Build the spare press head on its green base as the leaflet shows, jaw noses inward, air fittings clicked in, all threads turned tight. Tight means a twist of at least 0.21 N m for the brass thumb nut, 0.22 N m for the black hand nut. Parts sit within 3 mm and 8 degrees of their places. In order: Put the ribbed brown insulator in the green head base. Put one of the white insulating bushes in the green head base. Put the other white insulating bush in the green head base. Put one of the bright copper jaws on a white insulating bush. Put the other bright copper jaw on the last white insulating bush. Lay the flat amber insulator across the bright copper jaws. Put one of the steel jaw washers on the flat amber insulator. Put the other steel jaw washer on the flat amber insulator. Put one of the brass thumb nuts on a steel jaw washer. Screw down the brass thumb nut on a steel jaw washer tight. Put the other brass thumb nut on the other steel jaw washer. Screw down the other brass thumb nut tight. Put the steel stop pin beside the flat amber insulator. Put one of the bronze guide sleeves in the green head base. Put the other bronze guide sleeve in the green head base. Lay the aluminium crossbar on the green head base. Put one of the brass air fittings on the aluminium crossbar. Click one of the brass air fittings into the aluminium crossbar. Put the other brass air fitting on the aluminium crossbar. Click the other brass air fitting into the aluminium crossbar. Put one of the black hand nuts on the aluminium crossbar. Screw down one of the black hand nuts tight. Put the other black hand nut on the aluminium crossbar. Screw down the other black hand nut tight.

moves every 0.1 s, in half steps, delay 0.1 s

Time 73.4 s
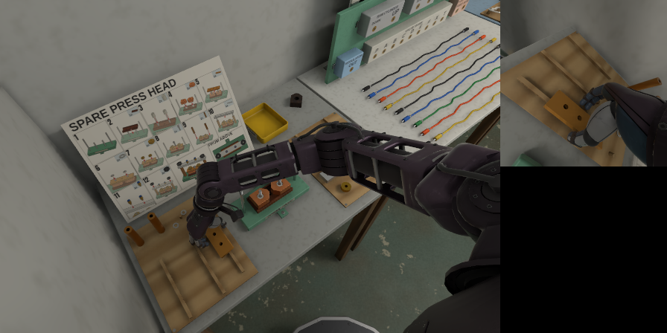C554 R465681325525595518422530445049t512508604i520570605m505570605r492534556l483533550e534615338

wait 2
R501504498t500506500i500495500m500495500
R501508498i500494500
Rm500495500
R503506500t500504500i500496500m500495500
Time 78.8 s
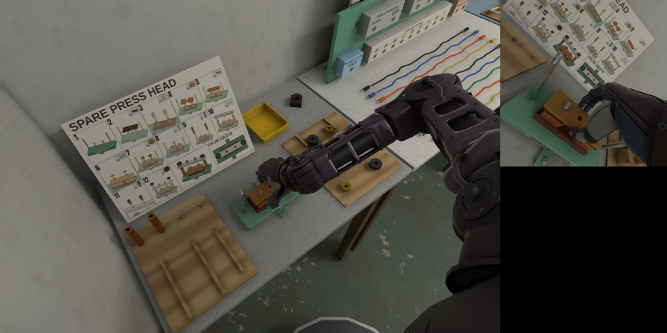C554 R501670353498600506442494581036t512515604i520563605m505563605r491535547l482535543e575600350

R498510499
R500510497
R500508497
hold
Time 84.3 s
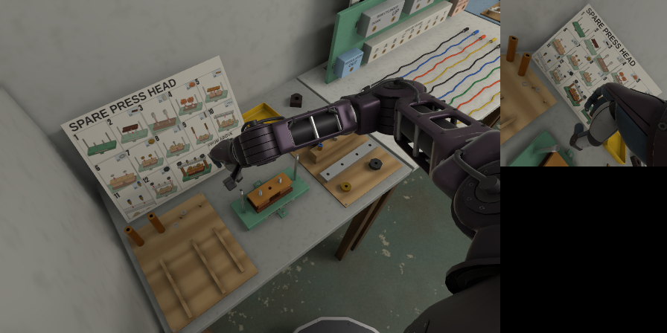C554 R472647348499600503424497565018t514518591i514561592m505537562r492534555l482533550e556603351

R390538479500472500500t500501500
R409558482500476500500t501503500
R433574486500484500500t500501499i500498499
R454584490499488502500t500501500i500500499
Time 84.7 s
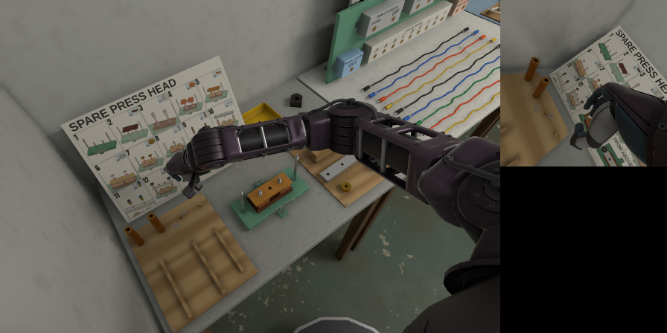C554 R449654345500600501412499548016t514519591i514559592m505537562r492534555l482533550e537609344

R473588495i500501500
R485588496502496501500
R494578498
R500564497
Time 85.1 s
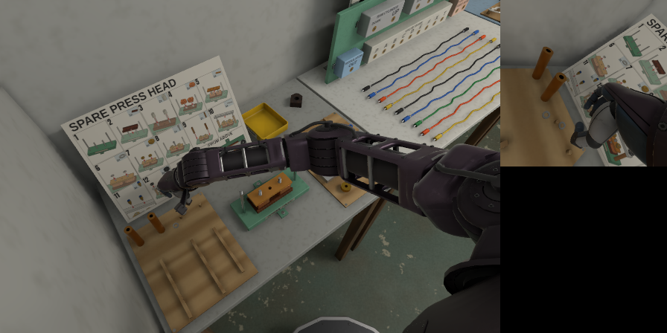C554 R441671344500600500409500542015t514520591i514559591m505537562r492534555l482533550e529615336

R501542498
hold
R503504497
R504500498500500500500
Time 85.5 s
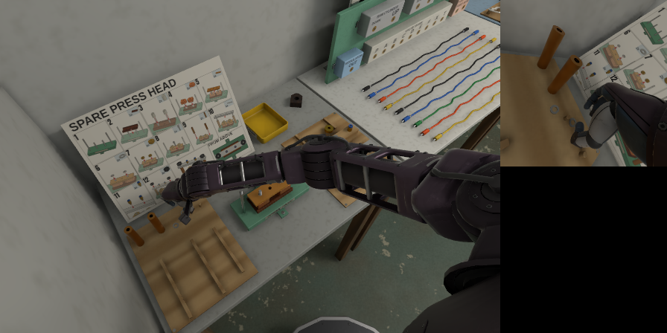C554 R441680343500600500409499542015t514520591i514559591m505537562r492534555l482533550e527618332

hold
hold
R500500497
R500504497
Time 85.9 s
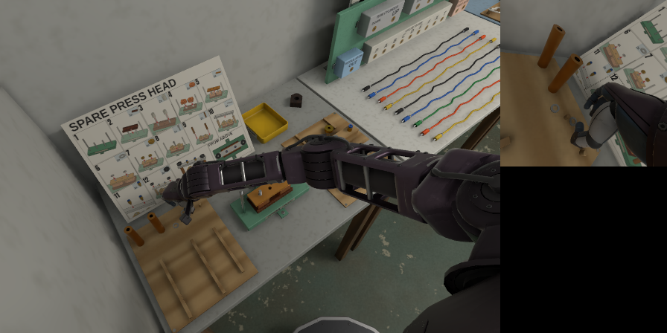C554 R441680344500600500409499542015t514520591i514559591m505537562r492534555l482533550e528618333

R501508498
R504510498
R503510497
R501512498
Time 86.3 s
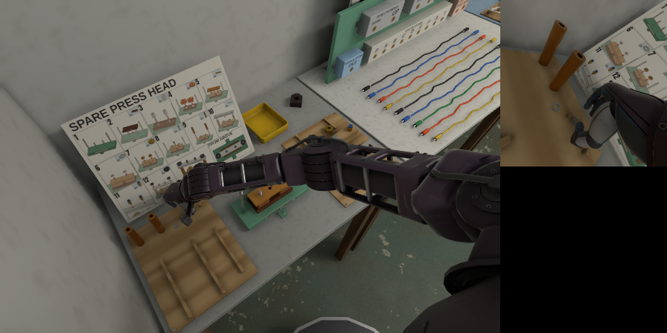C554 R441682343500600500409500542015t514520591i514559591m505537562r492534555l482533550e527618332

R501512498
R501510498
R500510497
R500510497
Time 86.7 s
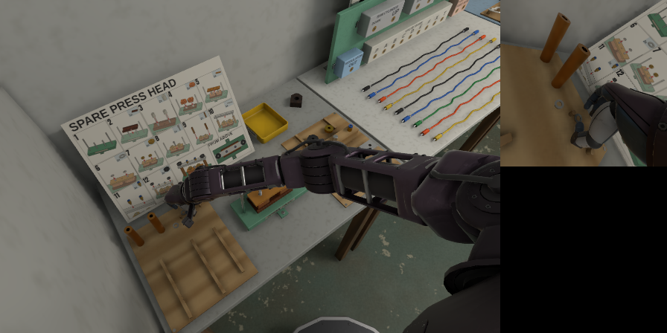C554 R441685344500600500409500542015t514520591i514559591m505537562r492534555l482533550e527619331

R500510497
R501510498
R501510498
R501498498
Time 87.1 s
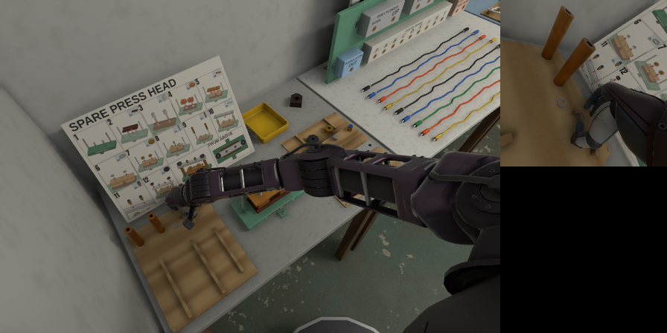C554 R441687344499600500409499542015t514520591i514559591m505537562r492534555l482533550e526620330

Ri500500501
hold
hold
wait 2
Rt500503500i500497500
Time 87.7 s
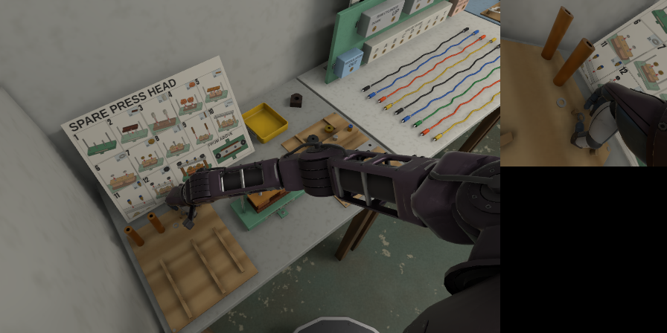C554 R441687344499600500409499542015t514520591i514559592m505537562r492534555l482533550e526620330

Rt501505500i501495500
Ri501495500
Ri501495500
Rt500502500i500495500
Ri500495500
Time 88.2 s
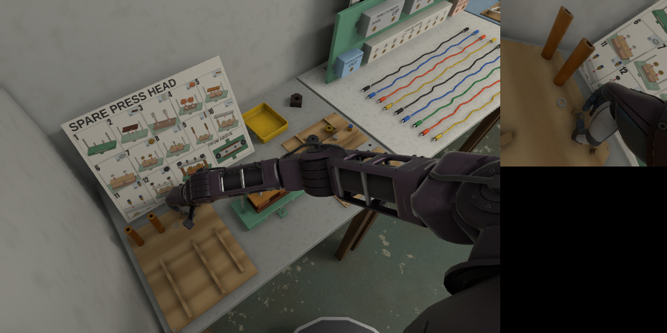C554 R441687344500600500409499542008t515524591i515553592m505537562r492534555l482533550e526620330

Rt500502500i500495500
Rt500503500i501495500
Rt500499500i500499500
Rt500502498i500497498m500500499l501500499
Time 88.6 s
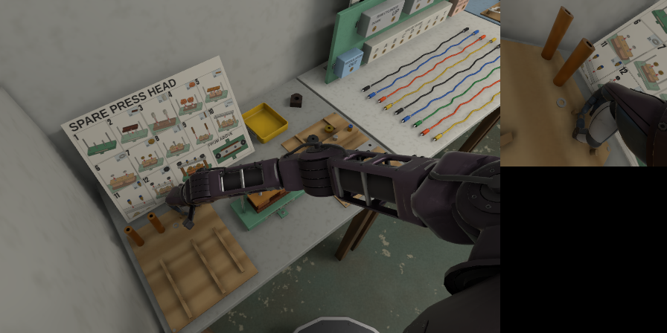C554 R441687344499600500409499542004t515526591i515549592m505537562r492534555l482533550e526620330

R501502498t501504497i501496497m500500497r500500497l501500498
Ri501497498
Rt501505498i501495498m500500497l500500498
Rt500505498m500500497r500500498l500500498
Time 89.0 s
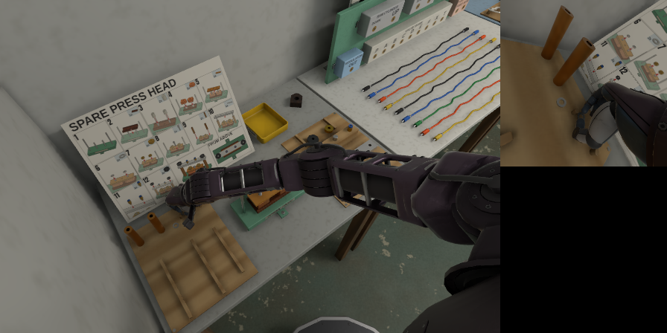C554 R441687344500600500409499542005t515525590i516549591m505537560r492534553l482533548e526620330

Rr500500498
Rm500500497r500500498l501501498
R501502496
hold
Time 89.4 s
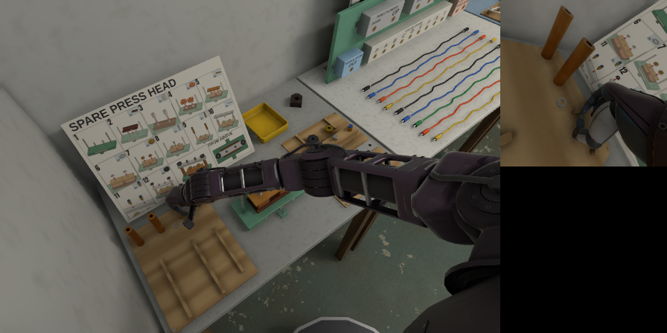C554 R441687344500600500409499542005t515525591i516548592m505537556r492533551l483533546e526620330

Rm500501499r500501498l500501499
R501500498
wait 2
R501492498
R501482498
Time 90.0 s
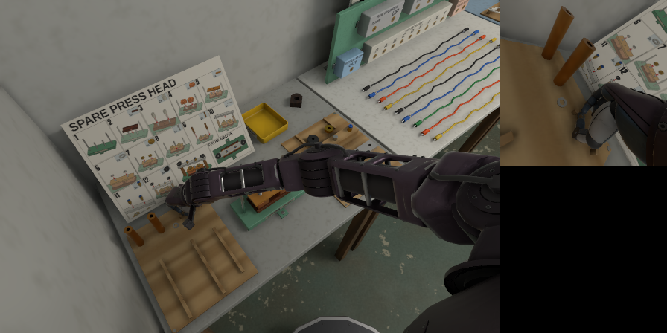C554 R441687343500600500409499542005t515525591i516548592m505538555r492534549l482535544e526620330

R500474497
R500470497
R500456497
R501442498
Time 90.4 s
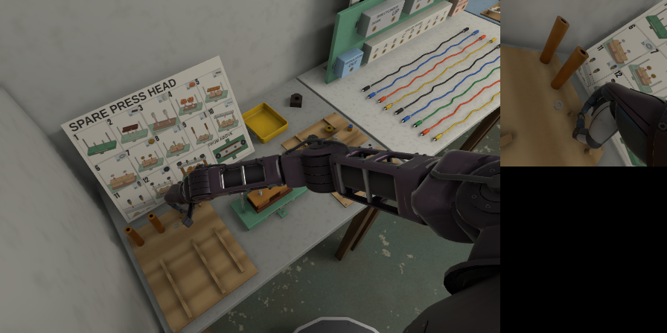C554 R441683343500600500409499542005t515525591i515548592m505538555r492534549l482535544e527619332

R503426500
R508416499
R527418499
R547428503
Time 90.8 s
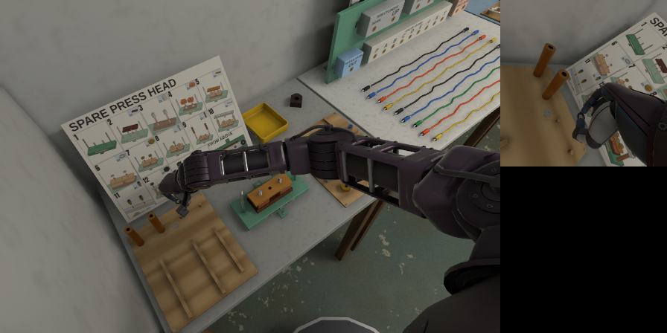C554 R442669344499600500409499542005t515525591i515548592m505538555r492534549l482535544e531615337

R567442506
R579456508e575468544
R586470506
R587478505
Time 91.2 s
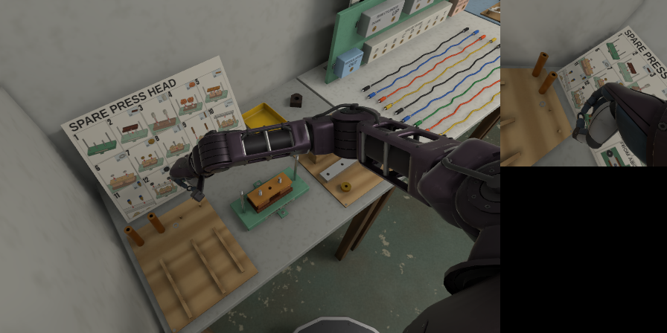C554 R454656345499600501409499542005t515525591i516548592m505538555r492534549l482535544e543609345

R589482506
R587486507
R585494508
R580502507
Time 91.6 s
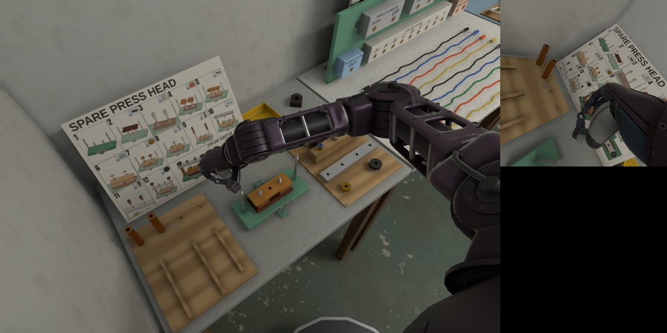C554 R472652347499600501409499542005t515525591i516548592m505538555r492534549l482535544e560602351

R573512506
R566520505
R553530505
R541540503
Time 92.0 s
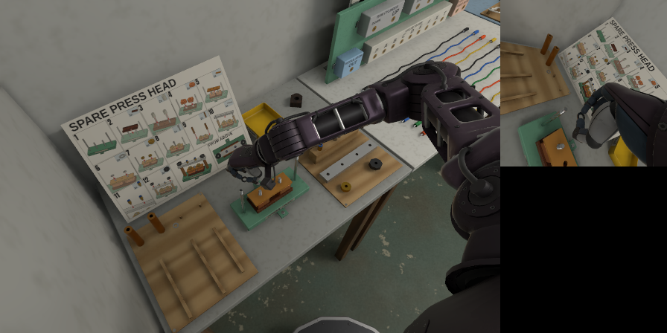C554 R487654348499600501409499542005t515525591i516548592m505538555r492534549l482535544e573594353

R528546500
R518546500
R508540499
R503532500
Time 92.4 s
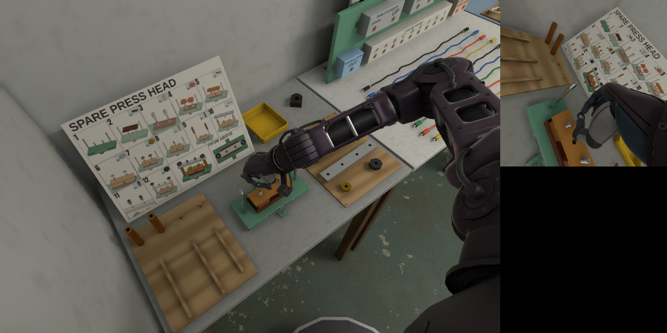C554 R494663349499600500409499542005t515525591i516548592m505538555r492534549l482535544e577594352

R500518497
hold
hold
hold
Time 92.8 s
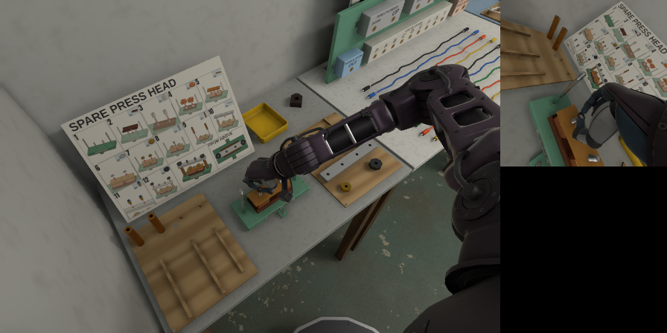C554 R494667349499600500409499542005t515525591i515548592m505538555r492534549l482535544e576596352

hold
R500500500
R500502500
R500506500
R498510499
R498510499
R500510497
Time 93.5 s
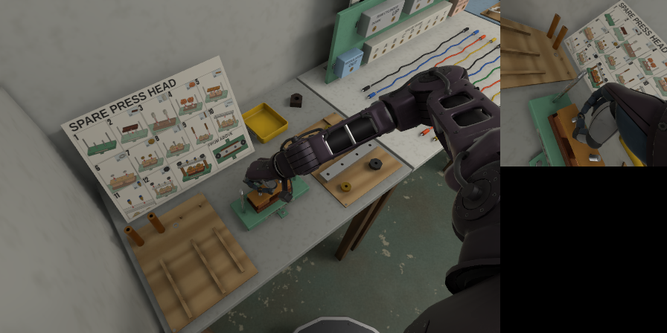C554 R494669349500600500409499542005t515525591i515548592m505538555r492534549l482535544e576597351

R500510497
R500510497
R498510499
R498510499
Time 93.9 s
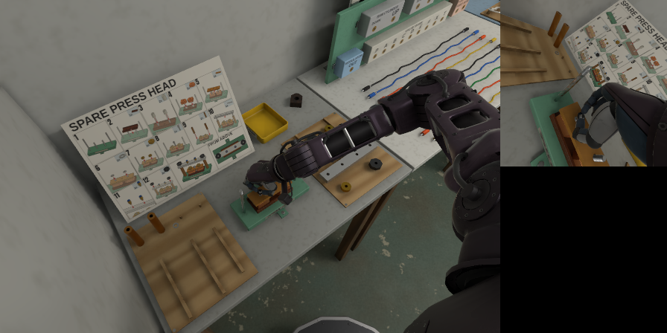C554 R494671349499600500409499542005t515525591i515548592m505538555r492534549l482535544e576598351

R500510497
R500510497
R500510497
R498508499
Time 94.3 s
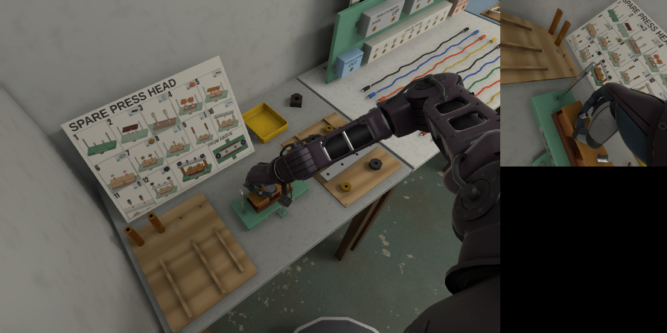C554 R494673349499600500409499542005t515525591i515548592m505538555r492534549l482535544e576600350

hold
R500500497
Rt501505498i501495497r499501499l500500499
R500500500
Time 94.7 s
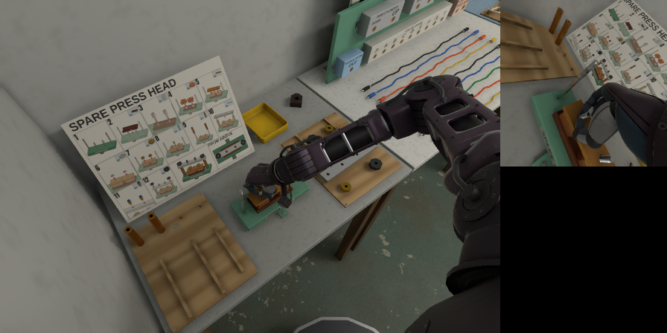C554 R494674349499600500409499542005t515525591i516548592m505538555r492534549l482535544e575600350

hold
hold
hold
Rt500504499i500496498
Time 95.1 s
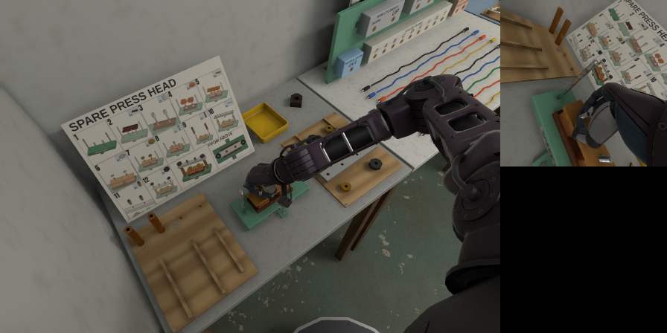C554 R494674349500600500409499542005t515525591i516548592m505538555r491535548l482535544e576600350

Rt500501500i500499500
Rt500499500i500501500
Rt500497500i500503500
Rt500494500i500506500
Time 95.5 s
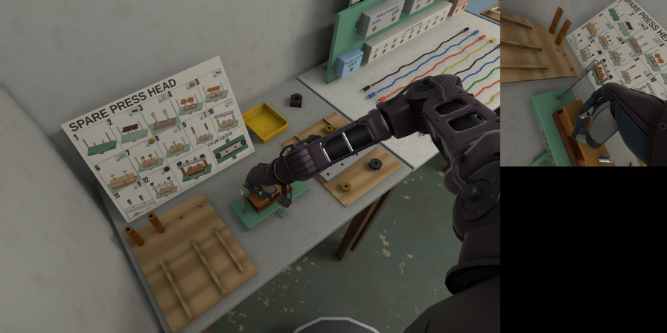C554 R494674349500600500409499542006t515525591i516549592m505538555r491535548l482535544e576600350

Rt499494501i499508500m500499503r500499502l500499503
Rt499496500i499507500m500499505r500499505
Rm500499506
Rl501499503
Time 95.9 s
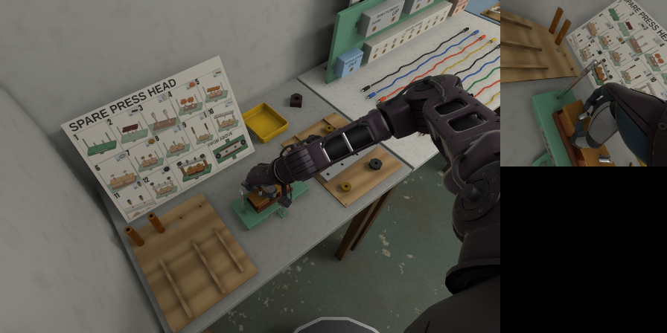C554 R494674349500600500409499542015t514519591i515557591m505537558r491534551l482534546e576600350

Rt500501500m500500503r500500504l501499504
Rt500503499i500497499m500500501r500500502l501500502
Rt500505499i500495499m500500498r500500499l500501499
Rl501500498
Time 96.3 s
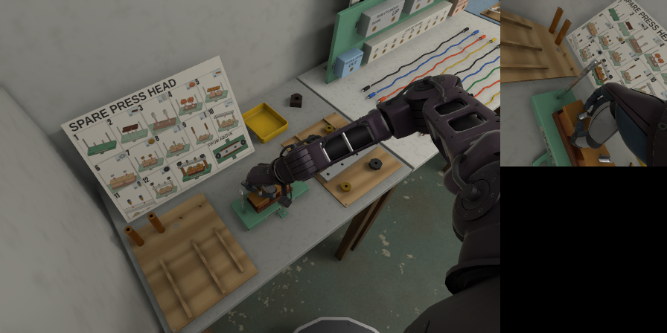C554 R494674349499600500409499542013t514521590i515556591m505536562r491534555l482533549e576600350

Rt500500501i500502501m500500501r500500501l500500501
R500486497t500497501i499505501m500500502
R500462497
R497426497m500500501
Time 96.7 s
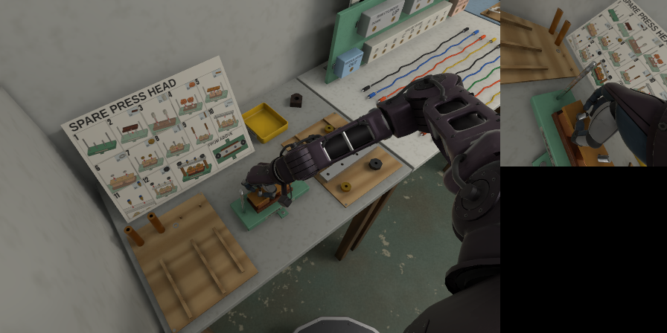C554 R494672349500600500409499542013t514521591i514557591m505536562r491534555l482533550e576600350

R494392498
R475384492500502500500
R450398485500506500500
R420446475498510499500
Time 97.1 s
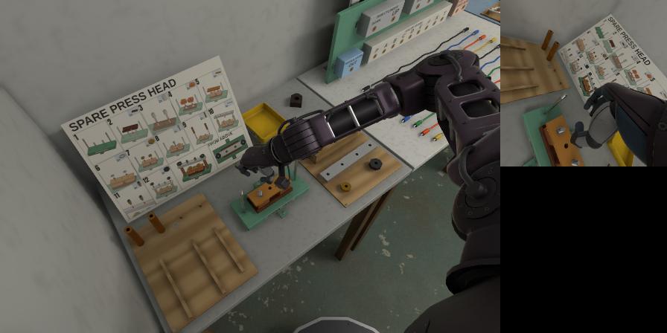C554 R491652348499600501410499543015t514520591i514558592m505536562r491534555l482533550e577590353

R393508469500514500500
R378554466500516500500
R376570465500516500500
R376570465502516501500e376572439
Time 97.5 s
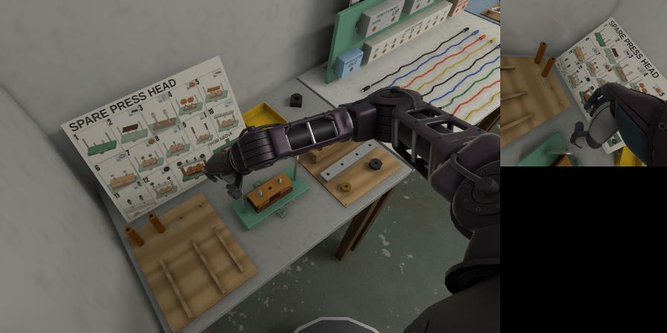C554 R470654343500600499414500552015t514520591i514558592m505536562r491534555l482533550e559606349

R377570463502516501500
R386572465503516503500
R396578469503514503500
R424574476503510503500
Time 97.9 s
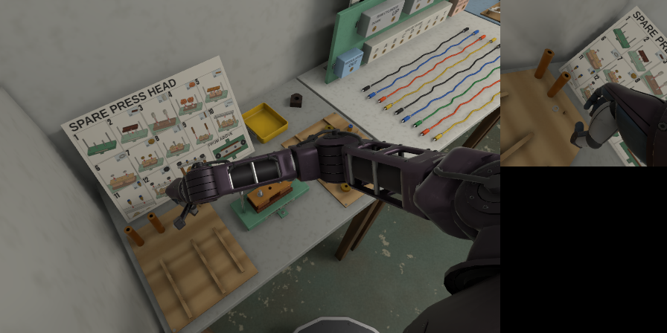C554 R445668336500600500421500561015t514520591i514558592m505536562r491534555l482533550e534618336

R459564487502506501500
R488544495
R500522500
hold
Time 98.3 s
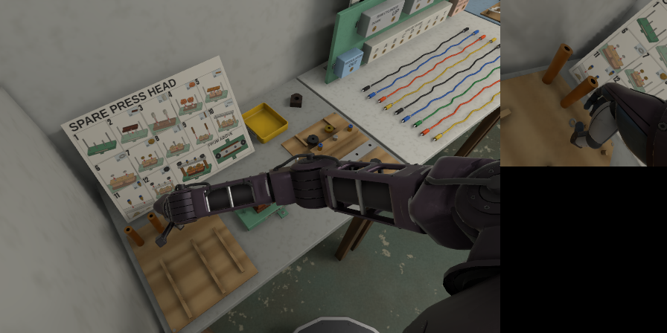C554 R437680334500600500423500564015t514520591i514558592m505536562r491534555l482533550e522622325

hold
hold
R500502497
R501506498
R503510497
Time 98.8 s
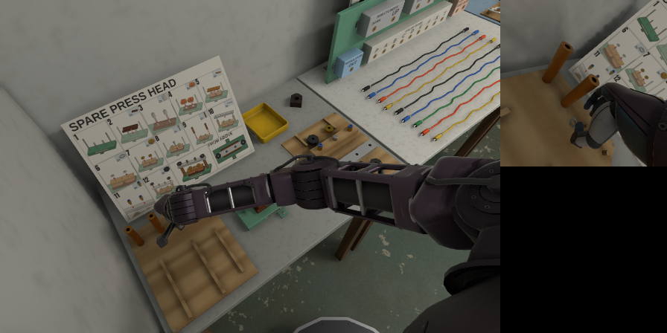C554 R437680334499600500423499564015t514520591i514558592m505536562r491534555l482533550e522622324

R503512497
R503512497
R503510497
R501510498
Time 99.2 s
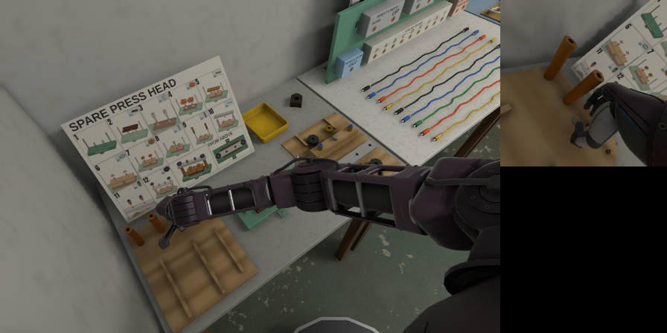C554 R437683334499600500423499564015t514520591i514558592m505536562r491534555l482533550e522623323

R501510498
R501510498
R501510498
R500510497
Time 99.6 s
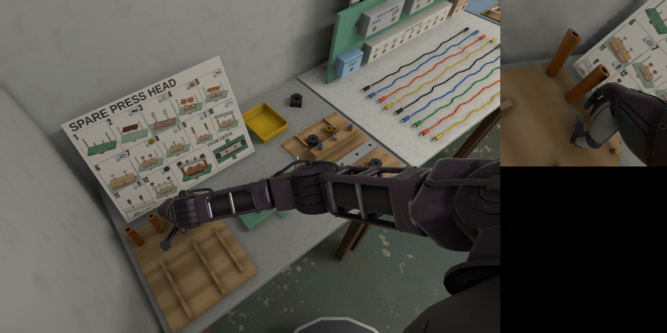C554 R437685334499600500423499564015t514520591i514558592m505536562r491534555l482533550e522623322

R500510497
R500510497
R501498498
hold
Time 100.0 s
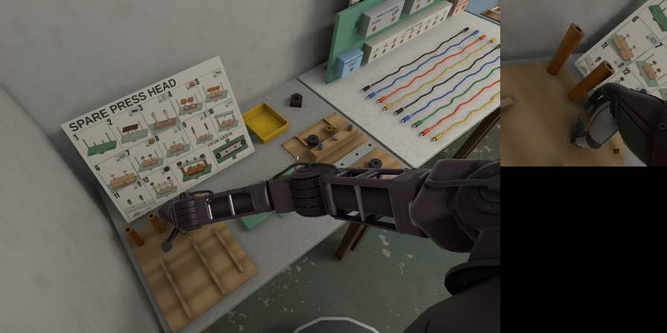C554 R437687334499600500423499564015t514520590i514558591m505536562r491534555l482533550e521624321

hold
hold
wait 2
Rt501505500i501496500
Ri501495500
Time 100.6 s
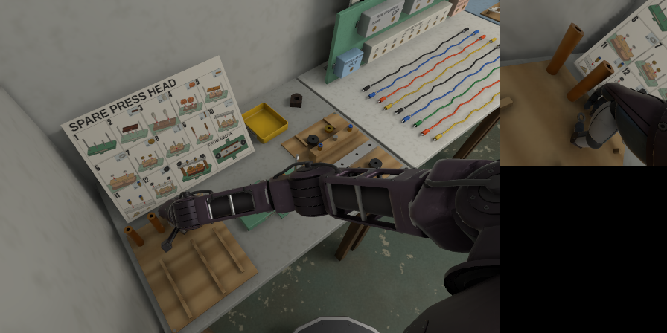C554 R437687334499600500423499564015t514520591i514558591m505536562r491534555l482533550e521624321

hold
Rt500502500i500495500
R500500497i500495500
Rt500502500i501495500
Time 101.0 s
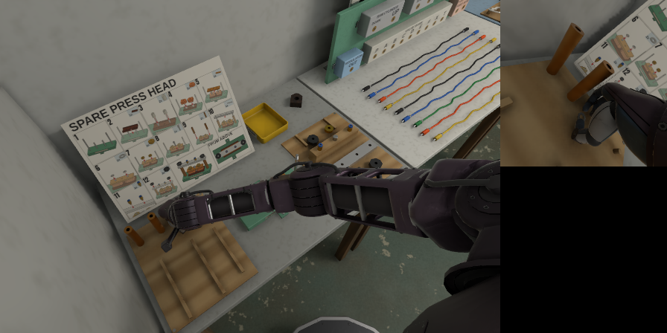C554 R437687334499600500423499564007t515525591i515553591m505536562r491534555l482533550e521624321

Rt500503500i501495500
R501502498t500503500i501495500
Rt500500499i500499499
Rt500503497i500496497m500500498r500500498l500500498
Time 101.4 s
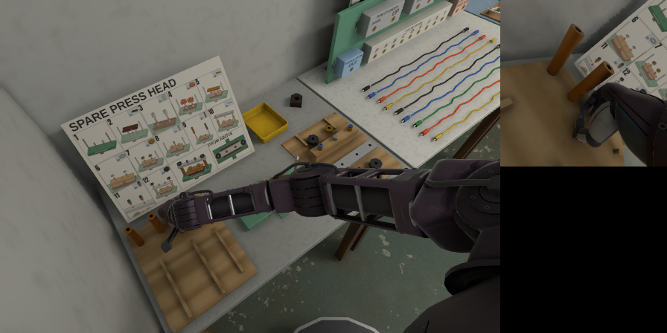C554 R437687334499600500423499564004t515526591i516549592m505536562r491534555l482533550e521624321

R501502498m500500497l501500498
Rt501505498i501495498r500500498
Rm500500497r500500498l501500498
hold
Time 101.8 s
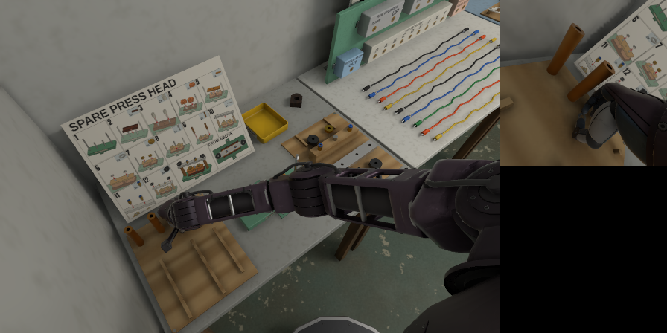C554 R437687334499600500423499564004t515526590i515549591m505536559r491534553l482533548e521624321

Rm500500497r500500498l500500498
hold
Rt500505498m500500497r500500498l500500498
hold
R501496498
R501488498m500501499r500501498l500501499
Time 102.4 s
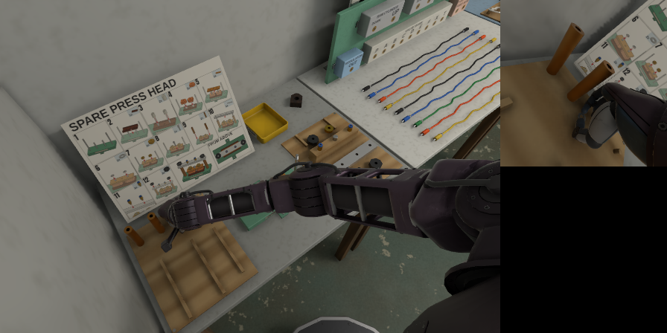C554 R437687334499600500423499564004t515526590i516549592m505536555r492534550l482533545e521624321

R500478497
R500472497
R500462497
R501446498
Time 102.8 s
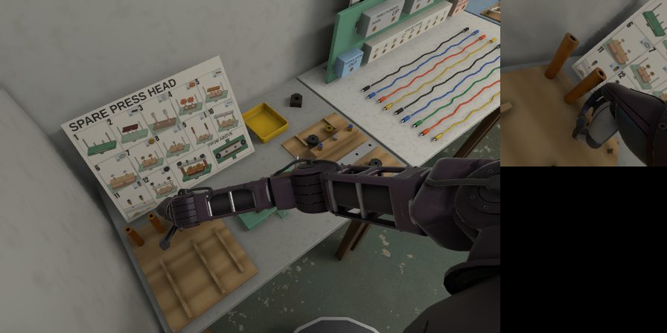C554 R437683334499600500423499564005t515526591i516548592m505537554r492535548l482534544e522623323

R507430501
R522422505500498500500
R539426512500496500500
R558438517500494500500
